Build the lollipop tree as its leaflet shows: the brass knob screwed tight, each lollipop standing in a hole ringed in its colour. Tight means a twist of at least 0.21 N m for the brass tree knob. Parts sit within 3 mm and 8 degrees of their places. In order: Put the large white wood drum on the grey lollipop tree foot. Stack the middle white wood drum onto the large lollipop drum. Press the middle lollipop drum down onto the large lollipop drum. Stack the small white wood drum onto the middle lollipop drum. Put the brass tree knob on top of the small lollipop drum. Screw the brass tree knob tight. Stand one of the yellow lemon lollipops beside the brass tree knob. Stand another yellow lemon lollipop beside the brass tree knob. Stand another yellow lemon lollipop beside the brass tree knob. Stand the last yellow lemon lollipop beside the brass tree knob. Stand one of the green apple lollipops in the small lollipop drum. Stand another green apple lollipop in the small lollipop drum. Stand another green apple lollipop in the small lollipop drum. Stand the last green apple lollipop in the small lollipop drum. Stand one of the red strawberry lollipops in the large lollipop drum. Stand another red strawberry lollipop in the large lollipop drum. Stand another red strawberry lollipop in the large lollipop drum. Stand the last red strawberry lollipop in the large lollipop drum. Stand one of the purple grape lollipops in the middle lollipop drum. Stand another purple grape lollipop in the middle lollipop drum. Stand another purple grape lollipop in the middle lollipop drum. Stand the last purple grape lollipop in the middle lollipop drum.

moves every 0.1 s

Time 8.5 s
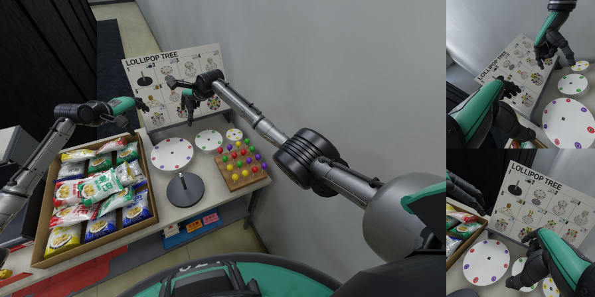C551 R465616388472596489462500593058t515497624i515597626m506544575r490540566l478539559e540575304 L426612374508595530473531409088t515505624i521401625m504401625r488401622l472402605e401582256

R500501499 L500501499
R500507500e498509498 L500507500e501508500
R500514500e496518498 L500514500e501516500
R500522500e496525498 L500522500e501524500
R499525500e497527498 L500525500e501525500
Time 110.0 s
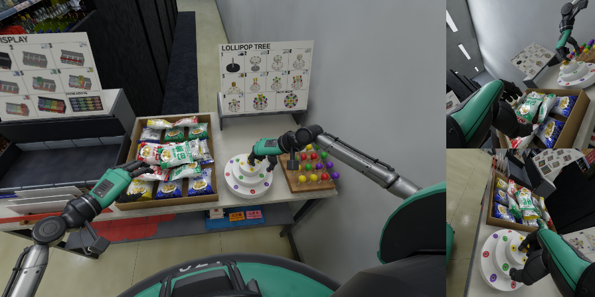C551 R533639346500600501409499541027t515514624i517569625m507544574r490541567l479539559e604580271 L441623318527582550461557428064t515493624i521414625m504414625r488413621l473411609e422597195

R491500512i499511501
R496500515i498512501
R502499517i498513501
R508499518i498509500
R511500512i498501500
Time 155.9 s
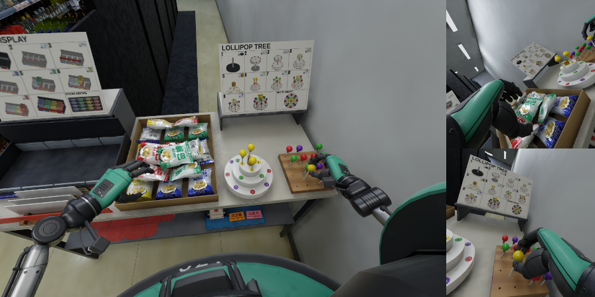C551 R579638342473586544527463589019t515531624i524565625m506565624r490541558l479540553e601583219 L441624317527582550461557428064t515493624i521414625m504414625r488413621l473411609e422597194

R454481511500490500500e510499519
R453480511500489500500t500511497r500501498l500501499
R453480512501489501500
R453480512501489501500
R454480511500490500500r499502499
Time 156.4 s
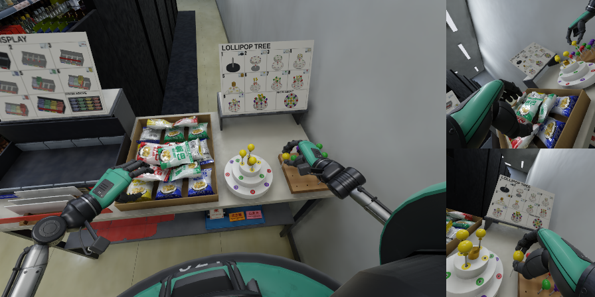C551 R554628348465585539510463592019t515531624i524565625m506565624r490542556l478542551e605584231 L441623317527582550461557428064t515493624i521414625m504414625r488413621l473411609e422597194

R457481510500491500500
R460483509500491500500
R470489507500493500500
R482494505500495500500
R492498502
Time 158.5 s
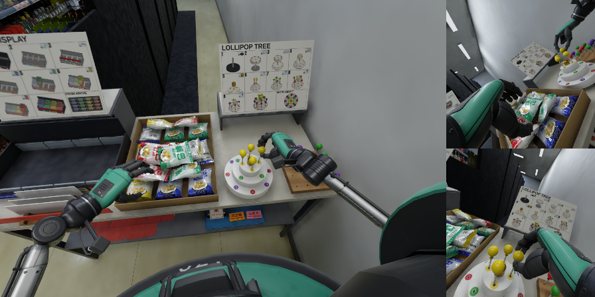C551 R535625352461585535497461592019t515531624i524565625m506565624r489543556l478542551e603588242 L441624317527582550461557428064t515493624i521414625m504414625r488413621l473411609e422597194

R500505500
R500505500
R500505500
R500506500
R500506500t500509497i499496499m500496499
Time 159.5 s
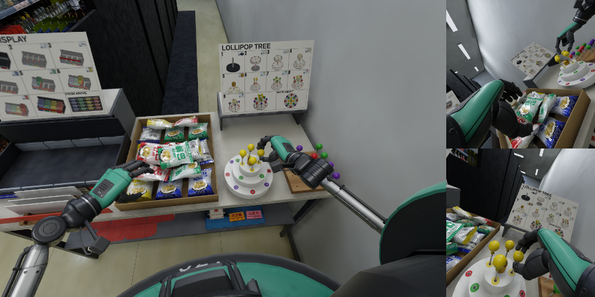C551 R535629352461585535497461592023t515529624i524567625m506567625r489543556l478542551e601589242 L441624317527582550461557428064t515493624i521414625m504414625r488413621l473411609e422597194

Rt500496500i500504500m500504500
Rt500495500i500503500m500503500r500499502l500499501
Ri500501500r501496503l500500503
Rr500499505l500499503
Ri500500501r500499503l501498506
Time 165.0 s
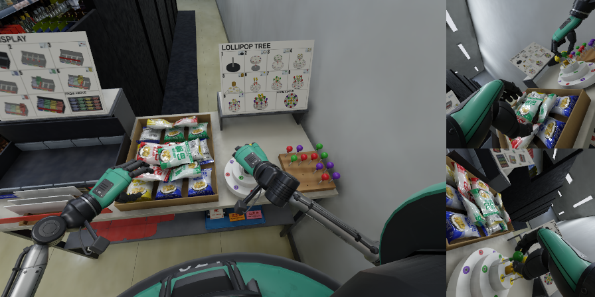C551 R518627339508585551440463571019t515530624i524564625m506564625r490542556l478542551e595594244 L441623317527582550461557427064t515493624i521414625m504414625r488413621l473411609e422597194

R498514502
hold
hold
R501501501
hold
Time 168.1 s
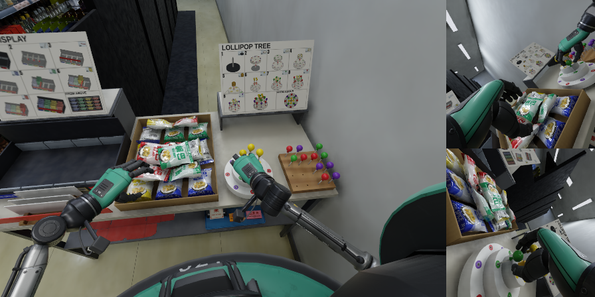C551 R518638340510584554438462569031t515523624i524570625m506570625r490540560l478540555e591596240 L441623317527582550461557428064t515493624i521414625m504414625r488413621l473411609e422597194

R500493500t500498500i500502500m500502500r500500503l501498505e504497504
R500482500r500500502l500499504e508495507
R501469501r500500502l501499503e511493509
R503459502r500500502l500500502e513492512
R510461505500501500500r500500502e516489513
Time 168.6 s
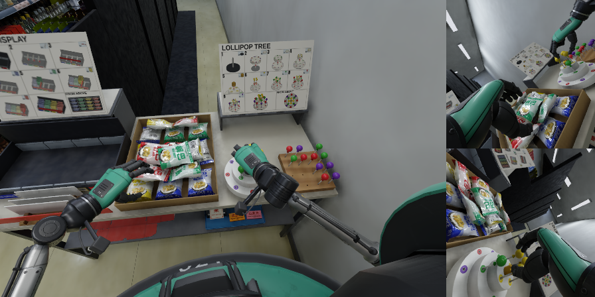C551 R519624340509584554439462569034t515522624i524571625m506572625r490541564l478539559e595594244 L441624317527582550461557428064t515493624i521414625m504414625r488413621l473411609e422597194

R520472509r500500502
R524486511498505500500r500500502
R521496511495511500500
R523504513494515500500
R531509517494516500500
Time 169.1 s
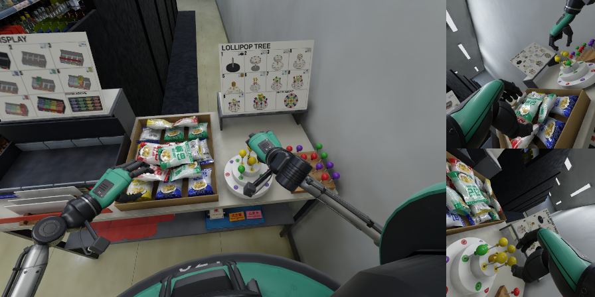C551 R531620346517587546451467581035t515522624i524571625m506572625r490540566l478539559e598591247 L441623317527582550461557428064t515493624i521414625m504414625r488413621l473411609e422597194

R539512520494516500500
R544514523494517500500
R547514524494518500500
R547514523494518500500
R546514523494517500500e497501512
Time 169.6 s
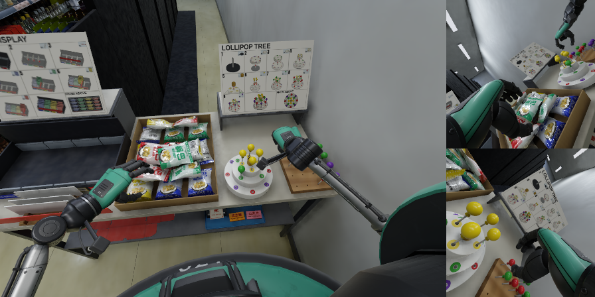C551 R555628357528592529479477595035t515522624i524571625m506572625r490540566l478539559e596593250 L441623317527582550461557428064t515493624i521414625m504414625r488413621l473411609e422597194

R546514523494517500500e497500516
R547513524494517500500
R546514524494517500500
R546514524494517500500
R547514524494517500500
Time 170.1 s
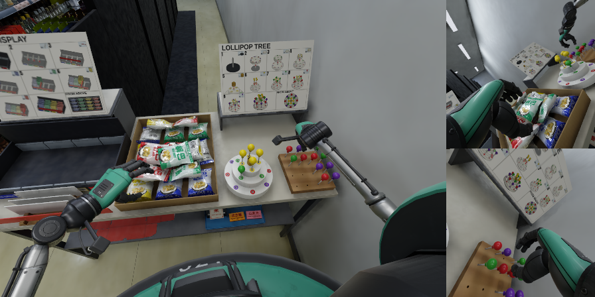C551 R580636369533594508510488599035t515522624i524571625m506572625r490540566l478539560e593593260 L441624317527582550461557428064t515493624i521414625m504414625r488413621l473411609e422597194

R547514523494517500500
R547514523494517500500
R543512522494517499500
R537510520495515499500
R526510514497511500500
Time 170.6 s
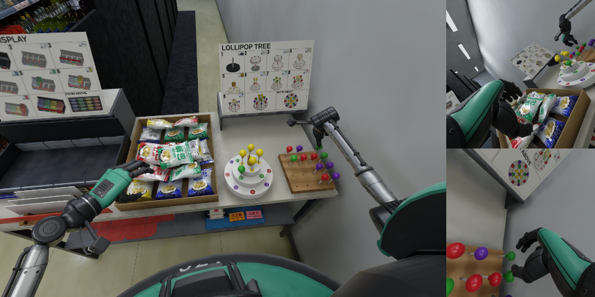C551 R602643379532594488538499592035t515522624i524571625m506572625r490540566l478539560e587591276 L441624317527582550461557428064t515493624i521414625m504414625r488413621l473411609e422597194

R516512508
R508510503500501499500
R503505501
hold
hold
R500501500
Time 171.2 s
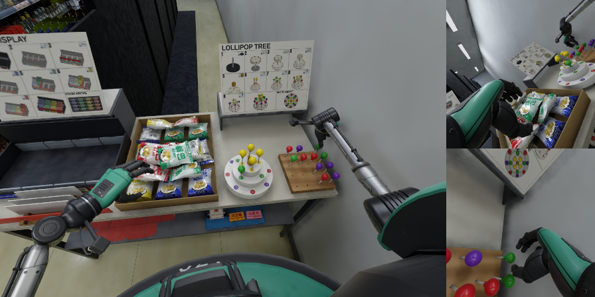C551 R605646380532594486541500591035t515522624i524571625m506572625r490540566l478539560e585589280 L441624317527582550461557428064t515493624i521414625m504414625r488413621l473411609e422597194

R500508500
R501514500
R500515500
R500511500t500502500i500498500m500498500
R500507500t500508500i500492500m500492500
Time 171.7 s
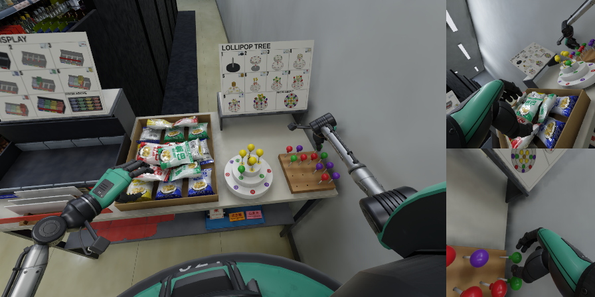C551 R606652380532594486541500591034t515522624i524571625m506571625r490540566l478539560e583590281 L441624317527582550461557428064t515493624i521414625m504414625r488413621l473411609e422597194

R500503500t500511500i500489500m500488500
Rt500503500i500497500m500498500
R500500500t501504499i499499499m500499499r500500499l501500499
Rt501510497i499498499m500498498r500500497l501500497
Rt502514496i499494498m500494497
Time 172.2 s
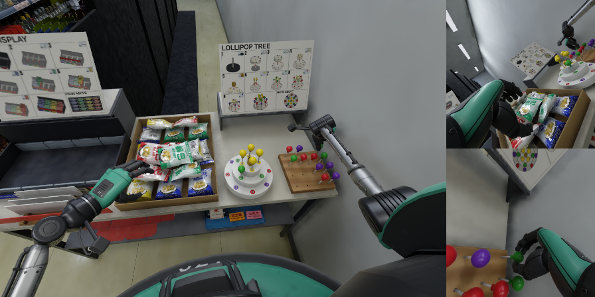C551 R606653380532594486541500591021t515529624i523565625m506565625r490540565l479539558e583590281 L441624317527582550461557428064t515493624i521414625m504414625r488413621l473411609e422597194

R500498500t501507498i500496499m500496499r500500497
R500488500t501507499i500495499m500495499r500500497l501500498
R500477500l501500498
R500464500t500508498r500500497l500500498
R499455500t500510497i499495499m500495498l500500498e513494498
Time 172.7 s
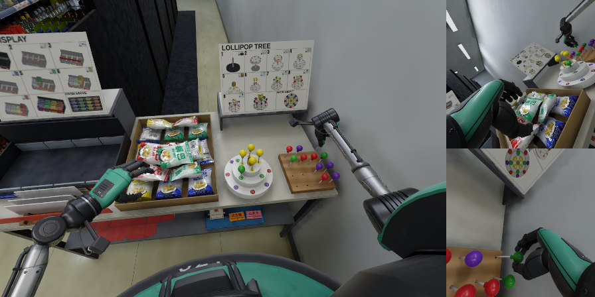C551 R606644380532594487541499591020t515529624i524564625m507564625r490540560l479539555e586589280 L441624317527582550461557428064t515493624i521414625m504414625r488413621l473411609e422597194

R489452500t501512497r500501497l500500498e510494500
R477456500t501513497i499494499m499494498l500501498
R462470499499502500500t501513496i499494498r500501498l500501498
R450485499499503500500m499493498
R444494499500503500500r499501499l500501499
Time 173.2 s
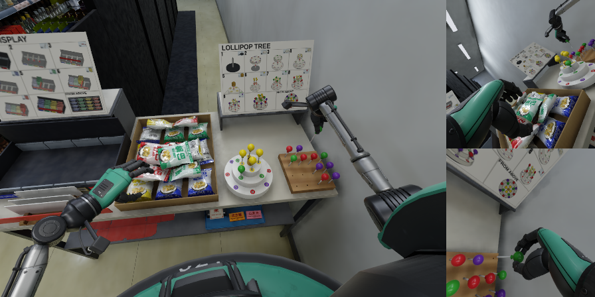C551 R591626380531594486542499591019t515530624i524564625m506564625r490541557l479540552e584589282 L441623317527582550461557428064t515493624i521414625m504414625r488413621l473411609e422597194

R444495500500502500500
R445496499499502500500
R446496499499502500500r500501499l500501499
R445497499500502500500
R445496499500503500500
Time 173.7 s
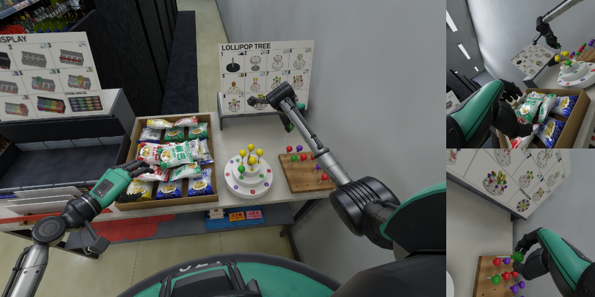C551 R562624380531594485546500589019t515530624i524563625m506564625r490542556l478542551e569591287 L441623317527582550461557428064t515493624i521414625m504414625r488413621l473411609e422597194

R445496496500503500500
R446496492500503500500
R448497486e474499504
R450496481499501500500
R453496475499502500500
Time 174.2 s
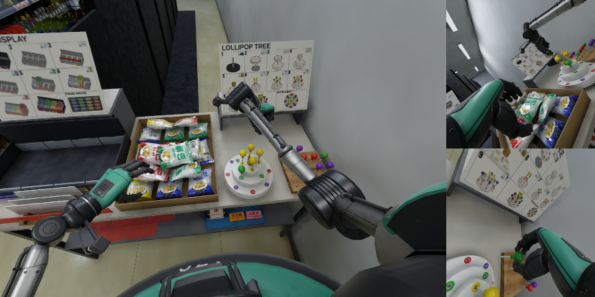C551 R534623374530594483550500587019t515530624i524563625m506564625r490543556l478542551e554591290 L441624317527582550461557428064t515493624i521414625m504414625r488413621l473411609e422597194

R455498471t500511498i499495499m500494498r500501500
R461506472500502500500t500509498i499496499m501495498
R468513476t500511497i499495499
R480519485t501510497i499496499m500495498
R491519493t501509497
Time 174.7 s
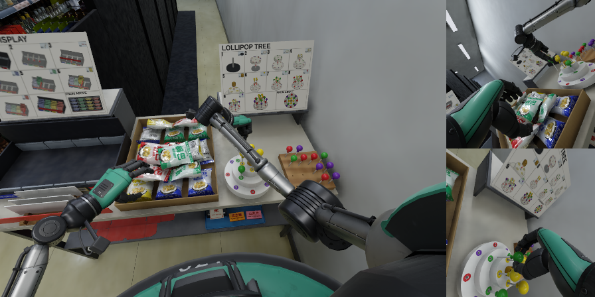C551 R516627362530594482552500585019t515530624i524564625m507564625r490543556l478542551e544594285 L441624317527582550461557428064t515493624i521414625m504414625r488413621l473411609e422597194

R499513499
hold
R500501500
hold
hold
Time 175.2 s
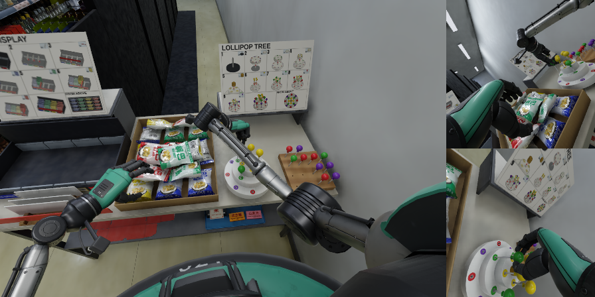C551 R515630361530594482552500585019t515529624i524564625m506564625r490543556l478542551e543594284 L441624317527582550461557428064t515493624i521414625m504414625r488413621l473411609e422597194

hold
hold
R500502500500500499500
R499505500500500498500
R498506500499499497500
R499505500499499497500
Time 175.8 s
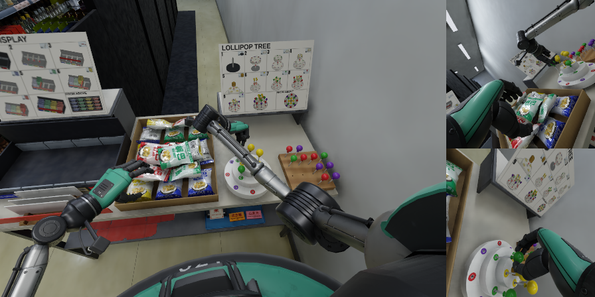C551 R515632361532593481552499586019t515529624i524564625m506564625r490543556l478542551e543594285 L441624317527582550461557428064t515493624i521414625m504414625r488413621l473411609e422597194

R500504500500500498500
R500503500
R500502500
R500502500
R500503500
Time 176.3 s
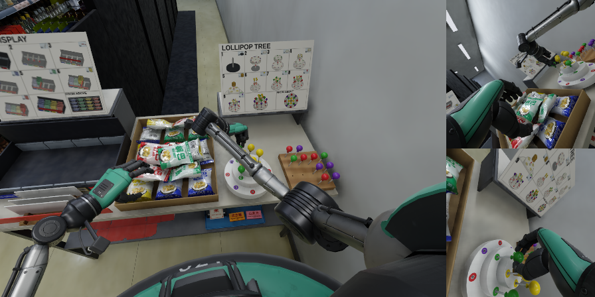C551 R515634361534592481552498586019t515529624i524564625m506564625r490543556l478542551e542594285 L441624317527582550461557428064t515493624i521414625m504414625r488413621l473411609e422597194

R500503500
R500504500
R500505500
R500506500
R500506500
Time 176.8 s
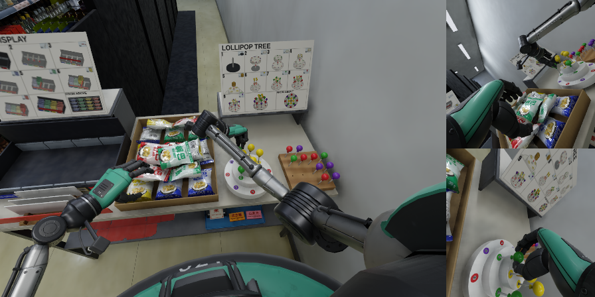C551 R515636361534592481552498586019t515529624i524564625m506564625r490543556l478542551e542594284 L441624317527582550461557428064t515493624i521414625m504414625r488413621l473411609e422597194

R500505500t500507499i500497499m500497499
R500504500t500502500i500499500m500499500
Rt500499500i500501500m500501500
Ri500502500m500501500
R500500500t500498500i500502500m500502500
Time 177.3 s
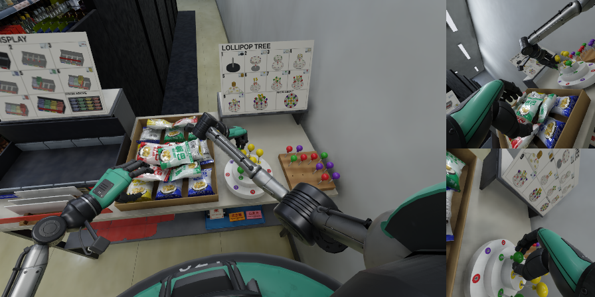C551 R515638362534592481552498586022t515528624i524565625m506565625r490543556l478542551e542594284 L441624317527582550461557428064t515493624i521414625m504414625r488413621l473411609e422597194

Rt500498500i500503500m500503500
Rt500496500i500505500m500505500r500499501l500499501
Rr500500503l501497503
Rr500499505l500499504
Rr500497505l501498504
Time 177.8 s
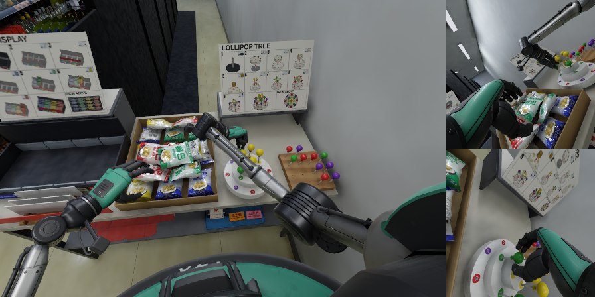C551 R515638362534592481552498586031t514524624i524570625m506571626r490543559l478540553e542594284 L441624317527582550461557428064t515493624i521414625m504414625r488413621l473411609e422597194

Rr500498505l501499506
Rr500499504l501499504
R501498500t501498500i500501500m500501500
R501488499r500500502l500500501
R501476500i500501500r500500502l500500501
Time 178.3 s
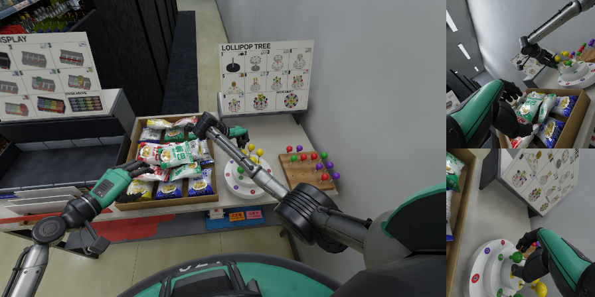C551 R515636361534592481552498586034t515522624i524571625m506571626r490541565l479539559e542594284 L441624317527582550461557428064t515493624i521414625m504414625r488413621l473411609e422597194

R502462501
R508456501
R523466501502501501500e521500504
R539484502504501503500
R550501503505501504500
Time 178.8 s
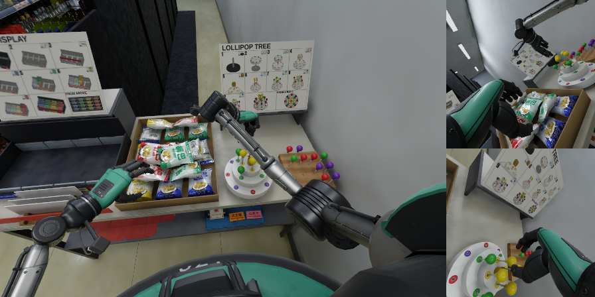C551 R524620362532594484552496585035t515522624i524571625m506572626r490541566l479539559e551595285 L441624317527582550461557428064t515493624i521414625m504414625r488413621l473411609e422597194

R554511503506502504500
R555516503506502504500
R555516503506502504500
R555516503506502504500
R555516503507502504500
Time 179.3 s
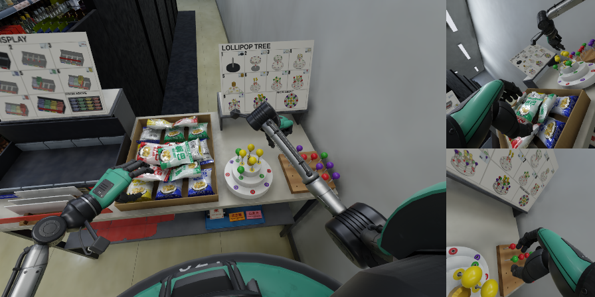C551 R552627364524597494555491583035t515522624i524571625m506572626r490541566l479539559e570599274 L441624317527582550461557428064t515493624i521414625m504414625r488413621l473411609e422597194

R555516503507502504500e535498477
R555516503507502504500
R556516503506502504500
R556516503506502504500
R555516503506501503500
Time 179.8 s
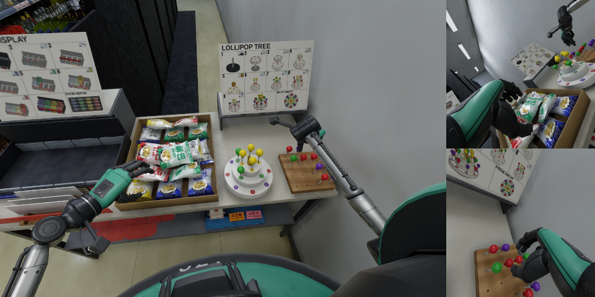C551 R581636366517599504559486580035t515522624i524571625m506572626r490541566l479539559e585597263 L441624317527582550461557428064t515493624i521414625m504414625r488413621l473411609e422597194

R554516502507501503500
R552515502506502504500
R546514502506502503500e515493491
R532514502504501502500
R518513501
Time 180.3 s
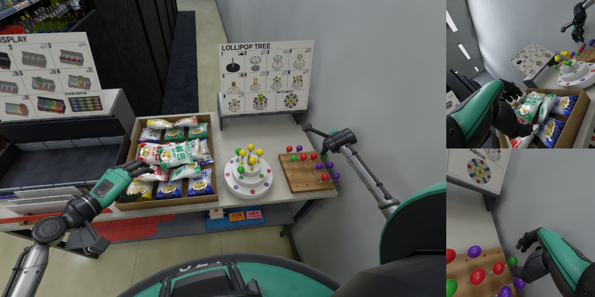C551 R605644368511598514562482577035t515522624i524571625m506572626r490541566l479539559e594594257 L441623317527582550461557428064t515493624i521414625m504414625r488413621l473411609e422597194

R507509500501500500500
R501504500
hold
hold
hold
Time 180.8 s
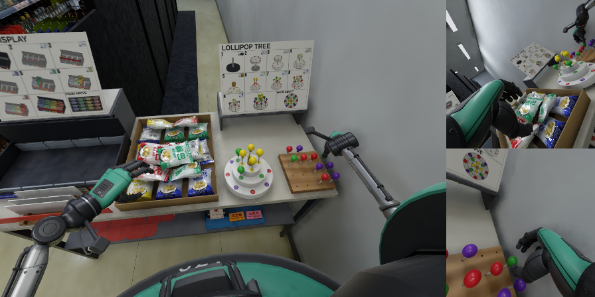C551 R607646368511598515562481577035t515522624i524571625m506572626r490541566l479539559e594594257 L441624317527582550461557428064t515493624i521414625m504414625r488413621l473411609e422597194

R500508499
R500515499
R499516499
R500511499t500502500i500497500m500497500
R500507500t500508500i500492500m500491500
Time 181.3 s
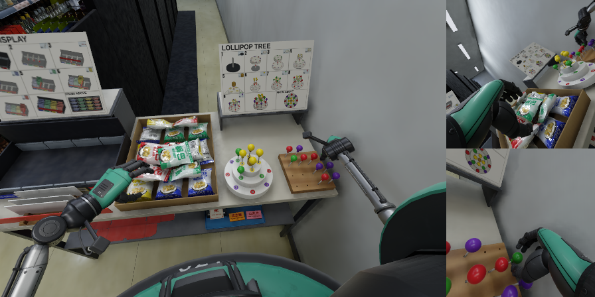C551 R607652368511598515562482577034t515522624i524571625m506571626r490541566l479539559e592595257 L441624317527582550461557428064t515493624i521414625m504414625r488413621l473411609e422597194

R500503500t500511500i500488500m500488500
R500501500t500510500i500495500m500494500
Rt500498500i500495500m500499499
Rt500504498i499498499m500496498r500500499
Rt500509497i499495498m500493497r500500497l501501498
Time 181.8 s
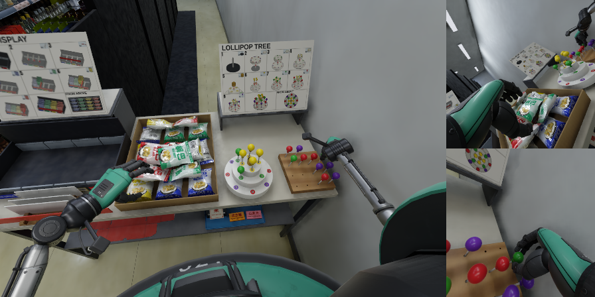C551 R607653368511598515562481577021t515527624i524562626m506564626r490541566l479539559e591595257 L441624317527582550461557428064t515493624i521414625m504414625r488413621l473411609e422597194

R500499500t501511497i499497498m500494498
R500490500m500495498r500500497l501500497
R500479499r500500497l500500498
R498467496l500500498
R496459492r500500497l500500498
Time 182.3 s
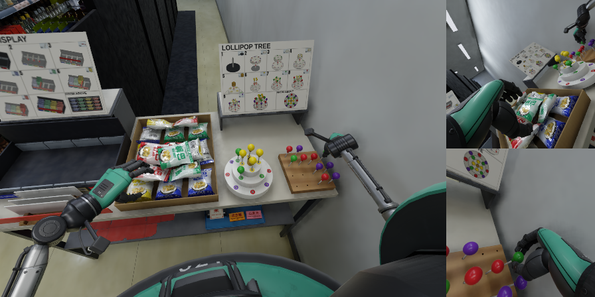C551 R607645367511598515562481576019t516528624i524562625m506563625r490540561l479540556e594594255 L441624317527582550461557428064t515493624i521414625m504414625r488413621l473411609e422597194

R490456486e513493488
R482459481t500512497i499495499m500494498r500500497l500501498e510494485
R470470479t500513497m500493498l500501498e502500487
R459483481t501514497r500501497l500501498e493506491
R452495484499501501500m499492497l500501498e487510496
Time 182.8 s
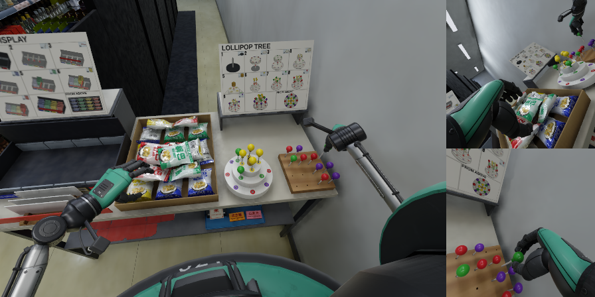C551 R595628358511598515561481577019t515529624i524562625m507563626r490541558l479541553e596593249 L441624317527582550461557428064t515493624i521414625m504414625r488413621l473411609e422597194

R450499486i499494498
R449501487r499501499l500501499
R449502487
R449502486
R450501486e480510503
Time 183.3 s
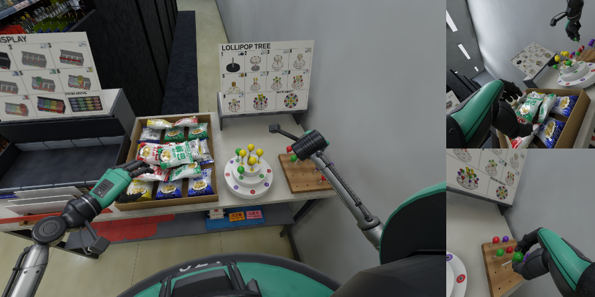C551 R568628351511598515562482576018t516529624i524562625m506563625r490542556l478542551e585599249 L441624317527582550461557428064t515493624i521414625m504414625r488413621l473411609e422597194

R450501486e479509505
R450501487
R453501488
R458502489t500512497i499496499m500494498r500501499
R468503491t500513496i499495499m500493497
